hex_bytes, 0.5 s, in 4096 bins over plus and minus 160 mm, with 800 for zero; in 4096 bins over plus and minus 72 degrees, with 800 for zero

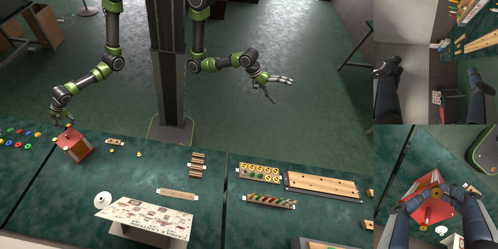R -700 973 678, 0 100 0, 85 0 53, 16, tips 0 -17 145, 12 15 146, -12 16 146. L 485 664 679, 78 14 -61, -11 99 9, 126, tips 0 75 145, 12 -74 147, -12 -74 147. Base. Camera 1176, 2 81 58, 100 -3 0

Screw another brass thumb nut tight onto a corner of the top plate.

7FE8007FA800803803FD78008008008008008008008008007FA800801800800800000800800800800800800800800800800800800
